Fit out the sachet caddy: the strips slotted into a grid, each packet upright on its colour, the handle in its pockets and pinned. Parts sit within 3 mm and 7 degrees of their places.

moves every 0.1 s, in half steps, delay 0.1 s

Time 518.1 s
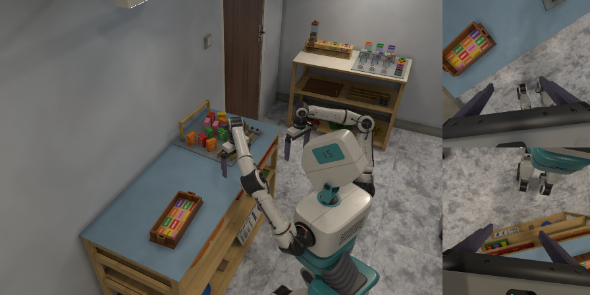C538 R592805622500600500422500438128e665753611 L513799587500600500578500562128e527754516

hold
R500496500 L500496500
R500488500e500488500 L500488500e500488500
R500478500e500476500 L500478500e500476500
R500468500e500466500 L500468500e499466498
R500458500e500460500 L500458500e500462500
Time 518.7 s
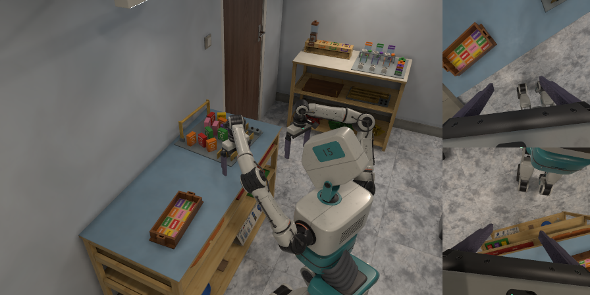C538 R592801622500600500422500438128e665750611 L513795587500600500578500562128e528751517

R500450500e498456499 L500450500e503458503
R500452500e498458499 L500452500e503458503
R500458500e500460500 L500458500e501460502
R500460500e500460500 L500460500e500460500
R500460500e500460500 L500460500e500460500
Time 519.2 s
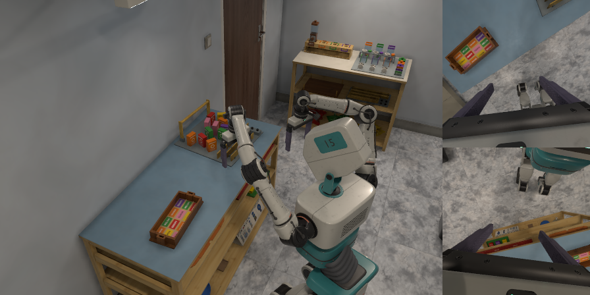C538 R592787622500600500422500438128e665737611 L513782587500600500578500562128e528738517

R500458500e500460500 L500458500e500460500
R500460500e500460500 L500462500e500460500
R500462500e500460500 L500462500e500460500
R500464500e500460500 L500462500e498460499
R500462500e500460500 L500460500e498460501
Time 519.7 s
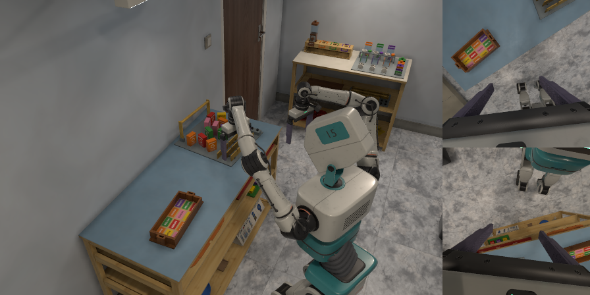C538 R592777622500600500422500438128e664728611 L513772587500600500578500562128e528729517

R500460500e500460500 L498462501e500460500
R500460500e500460500 L500462500e500460500
R500460500e500460500 L500460500e500460500
R500460500e500460500 L500460500e500460500
R500460500e500460500 L500460500e500460500
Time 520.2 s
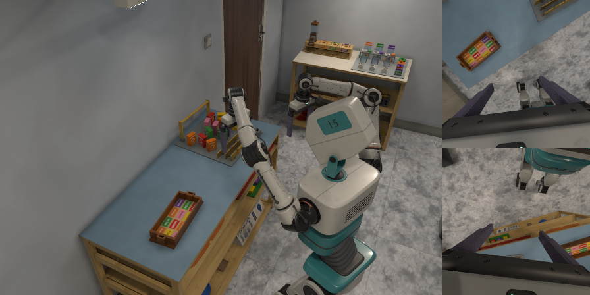C538 R592766622500600500422500438128e664717611 L513761587500600500578500562128e528718517

R500462500e501460502 L500462500e500460500
R500464500e501460502 L500464500e499460498
R500472500e503462503 L500472500e496460495
R500482500e502474501 L500482500e497472497
hold
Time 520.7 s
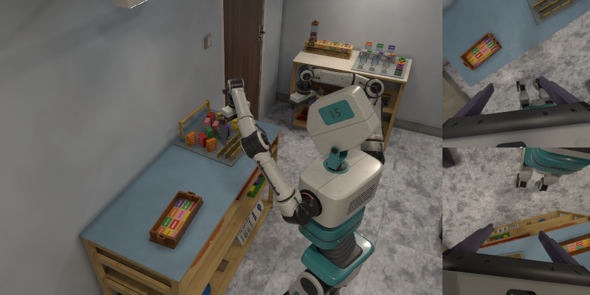C538 R592757622500600500422500438128e665706611 L513751587500600500578500562128e528707517

hold
hold
hold
hold
B501500500
B507500498
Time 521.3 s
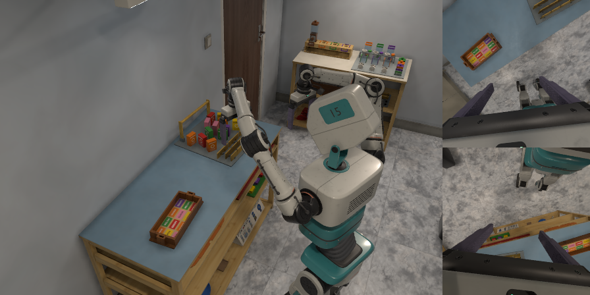C538 R592756622500600500422500438128e665705611 L513751587500600500578500562128e528706516

B517500496
B529500493
B540500490
B549499488
B556499486
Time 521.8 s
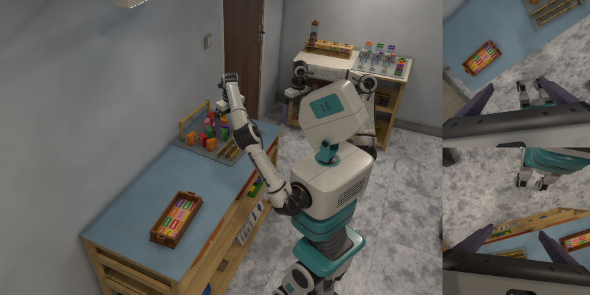C538 R586756634500600500420500440128e660705619 L506751601500600500580500560128e520706527

B561499485
B564499485
B564499485
B563499484
B559499485
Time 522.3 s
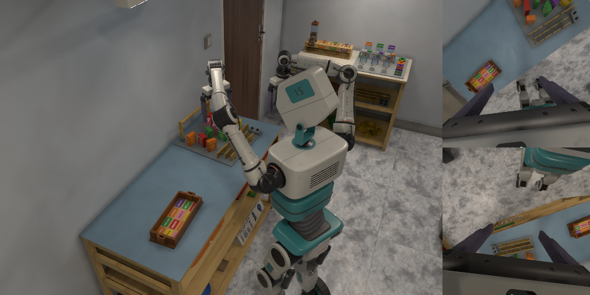C538 R572756663500600500417500445128e645705644 L491751635500600500583500556128e501706560

B553500487
B545500489
B537500491
B526499493
B515500496
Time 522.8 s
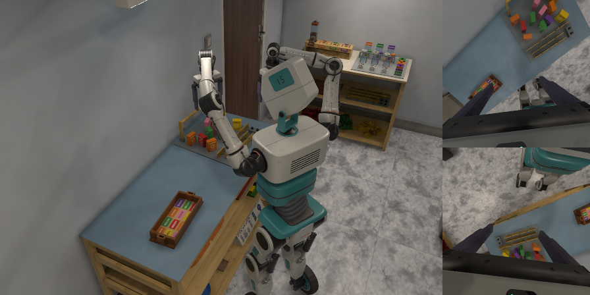C538 R563757687500600500414500448128e634705667 L480751663500600500586500552128e485706591

B505500500
B500500506
B499500515
B500500524
B500500532
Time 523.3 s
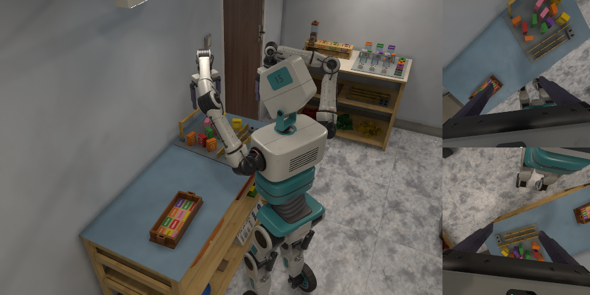C538 R560756687500600500416500446128e631705669 L478751660500600500584500554128e485706590

L498500499 B500500539
R499500498 B500500546
R498500499 B501500553
B501500560
L498500499 B500500566
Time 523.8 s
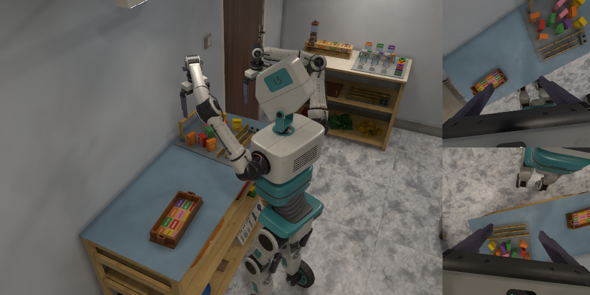C538 R541756682500600500426500432128e616705676 L465751642500600500574500568128e484706574

B500500570
B500500574
B500500577
B500500579
B500500581
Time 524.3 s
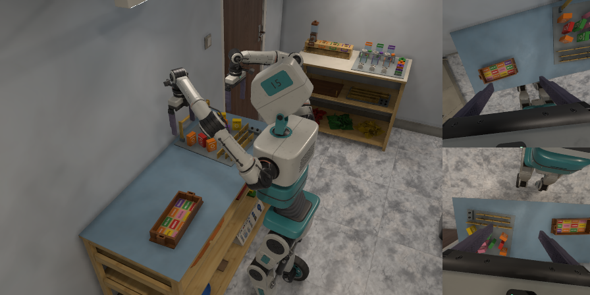C538 R513756668500600500448500415128e588705682 L452751607500600500552500585128e489706549

B500500581
B500500580
B500500579
R500500500 B500500577
B500500574
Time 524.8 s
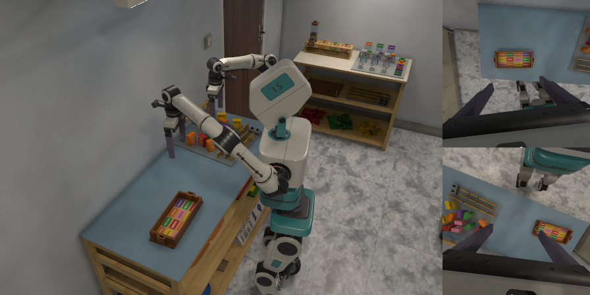C538 R488756641500600500479500402128e550705679 L450751563500600500521500598128e506706518

B500500569
B500500564
B500500559
B500500553
B500500546
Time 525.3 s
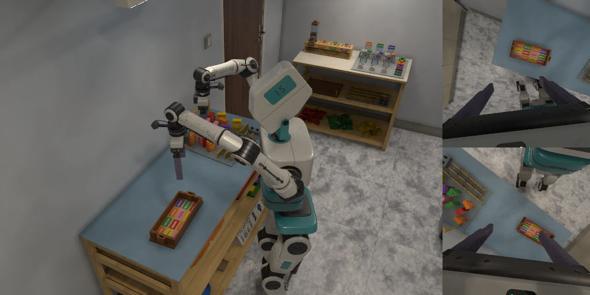C538 R476756619500600500501500400128e531705671 L456751535500600500498500600128e519706505

R501500502 B500500538
L499500502 B500500530
B500500522
R501500502 B500500514
L501500502
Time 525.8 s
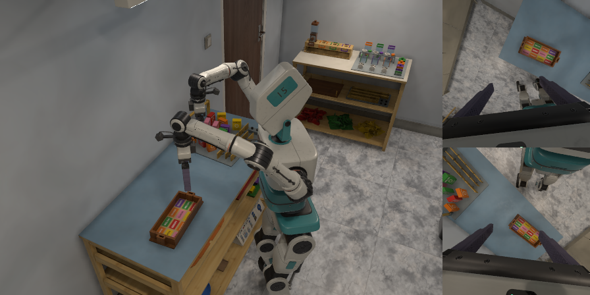C538 R472756607500600500514500401128e519705664 L462751521500600500486500599128e530706498

hold
hold
hold
hold
L511506488e508502479
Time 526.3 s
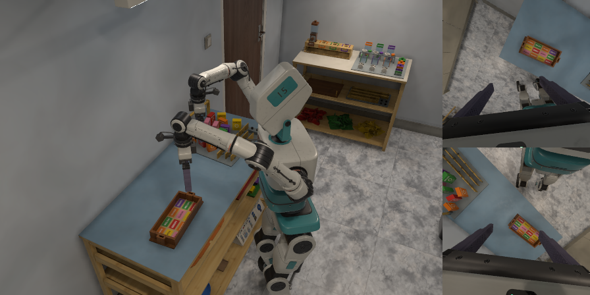C538 R472756606500600500514500401128e518705664 L463751521500600500486500599128e530706497

L522514477e517506451
L541524455e529514423
L555530438e546516409
L565534431e555524404
L566536428e556532406
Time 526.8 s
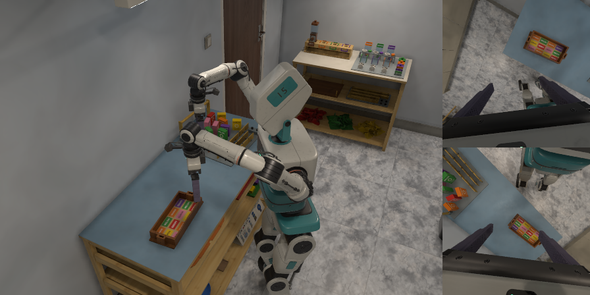C538 R472756606500600500514500401128e518705664 L473757510499600500486500599128e537708482

L566538428e559536418
L566538428e556546423
L568538428e553558424
L568538426e557560433
L566538428e555568440
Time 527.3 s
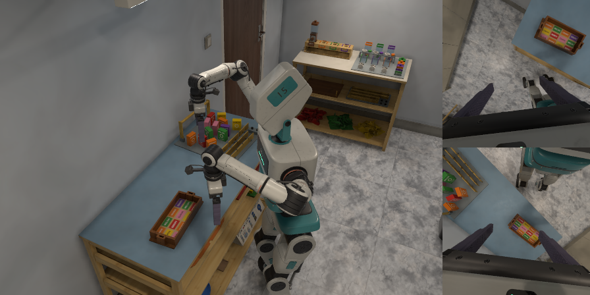C538 R472756606500600500514500401128e518705664 L493768488499600500486500599128e557723455

L566538428e553576445
L564536429
L560534434
L546526451
L528516469
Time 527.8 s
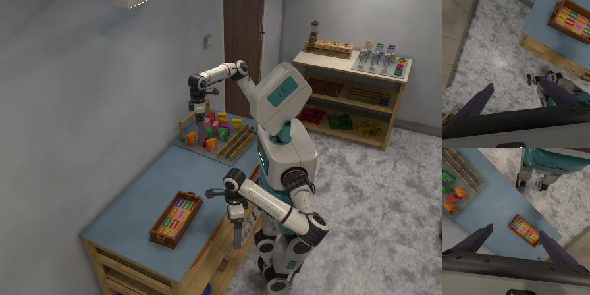C538 R472756606500600500514500401128e518705664 L509778470499600501486499599128e572744443

L513506486
hold
hold
L500500500
R500502500
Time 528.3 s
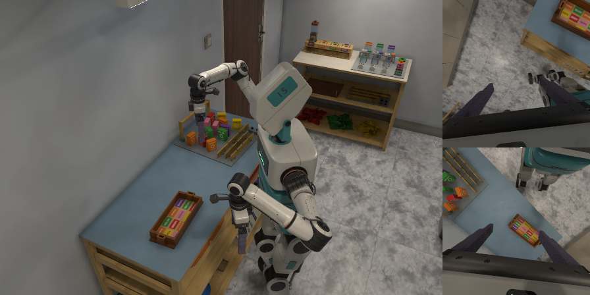C538 R472756606500600500514500401128e518705664 L511778468500600500486500599128e573745443

R499504504498502499500
R497510509495504497500
R494514514494506495500e488520522
R492520517493510496500e482528530
R491524519490512495500e484534538
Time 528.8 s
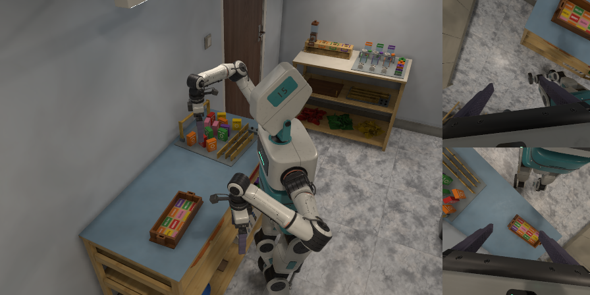C538 R471759609502600496510496401128e517707667 L511779468500600500486500599128e573746443

R491530526489514493500e483538542
R491536532489518491500e485546548
R490540536486520489500e489554553
R490544538485522490500e492562559
R490550545485526490500e497568561
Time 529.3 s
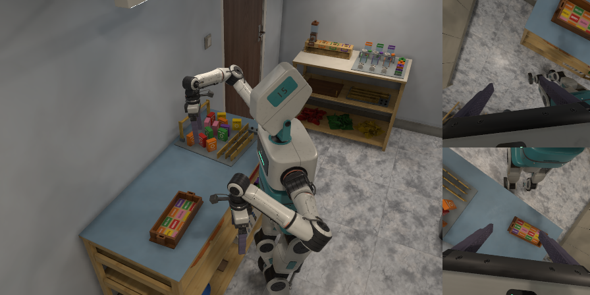C538 R469768617509598484493485401128e513719679 L511779468500600500486500599128e573746443

R494556550486530487500e506574563
R496560556486534487500e514578563
R499562561486538487500e525582564
R505566565488540487500e537582560
R511568572490544486500e547578555
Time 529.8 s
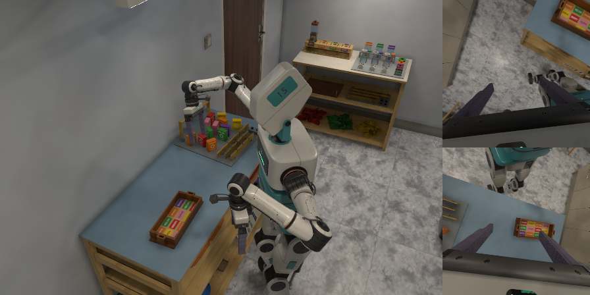C538 R467787634512593466456474414128e518744700 L511779469500600500486500599128e573745443

R514570577492546486500e561578553
R522572581494548487500e572574547
R529572585498552486500e581566541
R539568589502554485500
R546564591504554484500
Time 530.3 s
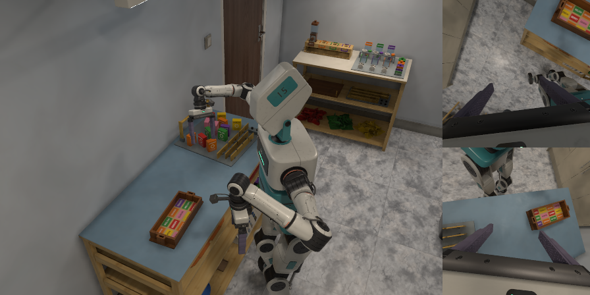C538 R473804654505590457422477442128e534761711 L511778469500600500486500599128e573746443

R552560593506554486500e601534518
R561554593509552487500e605522509
R569546592511552486500e602508501
R573540591514552485500e600502493
R576532588517548487500e592490487
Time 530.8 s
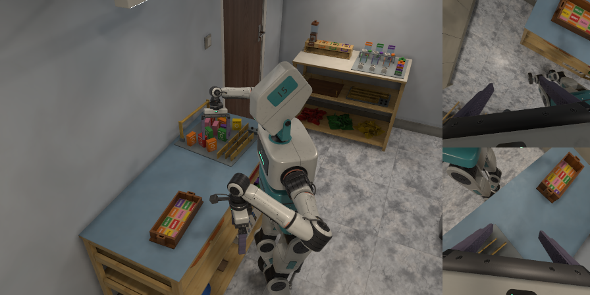C538 R489819680496593463401491488128e563769714 L511779468500600500486500599128e573745443

R577522584517546487500e589484482
R579514577519544488500e584480479
R577506571519540488500e576474473
R573502564517536489500e563468473
R568498555518532490500e556468471
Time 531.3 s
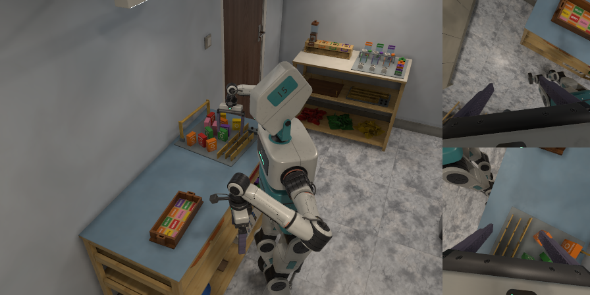C538 R511824702495598481404501530128e587765709 L511778468500600500486500599128e573745443

R562492548519528492500e548472473 Le502496501
R554488540517524493500e539476476
R545490533513518494500e529474479
R536492525511514495500
R527492519507510496500
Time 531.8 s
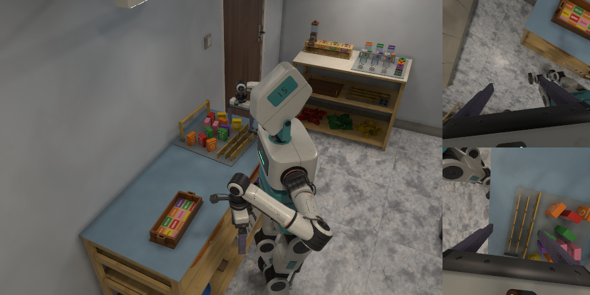C538 R526821713498600497414500551128e600757702 L511779468500600500486500599128e573745443

R516496512503506497500
hold
R501500502502502499500
hold
hold
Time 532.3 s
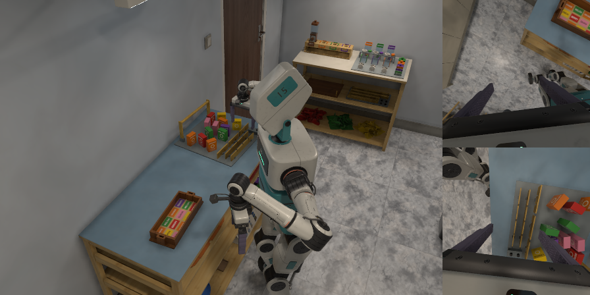C538 R528821715500600500416500555128e602755700 L511778468500600500486500599128e573745443

R499516498500498500460
R499538498500498500460
R499566498498500501460
R500588500
R500598500500500500460e492518509
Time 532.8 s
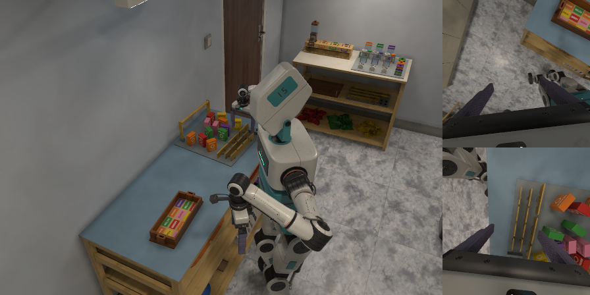C538 R528834715500600499416500555101e601757701 L511778468500600500486500599128e573745443

R500594500500500500460e488518510
R500572500500500500460e490514509
R500544500500500500460
R500522500501500502478
R500512500
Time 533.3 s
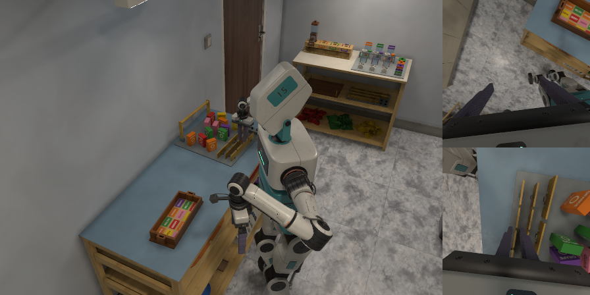C538 R529851715500600499416501554020e599760703 L511778469500600500486500599128e573745443

hold
hold
R500500500
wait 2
R501510502
R501522504502500499497
R501532504
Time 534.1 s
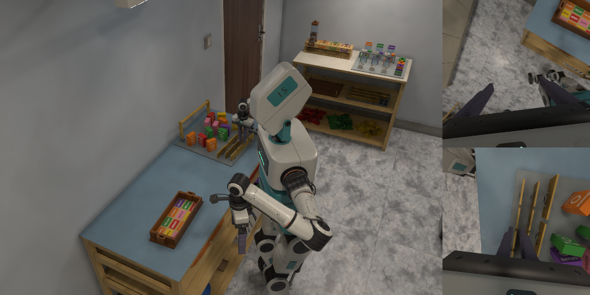C538 R529853715500600499416500554020e598760703 L511779468500600500486500599128e573745443

R501538502
R501534502e493514504
R501526502500498500497e495514504
R500514500e497504503
R499504498500500500497
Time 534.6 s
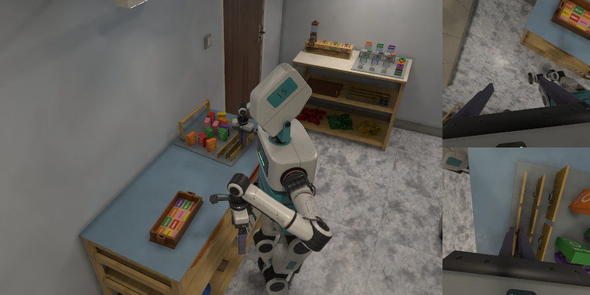C538 R529861716500600500416500554014e596763704 L511779469500600500486500599128e573745443

hold
R500498500500500500497
hold
R501500502500500500497
hold
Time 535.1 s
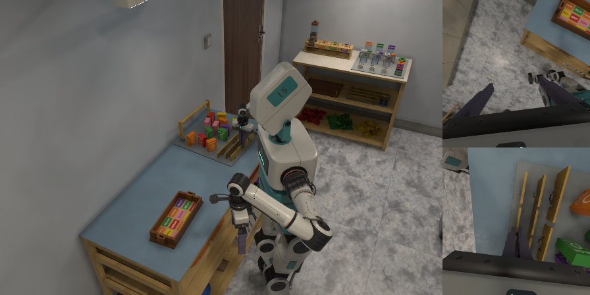C538 R529862716500600500416500554005e596762705 L511779468500600500486500599128e573745443

hold
R500500500500500500508
hold
hold
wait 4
R500488500
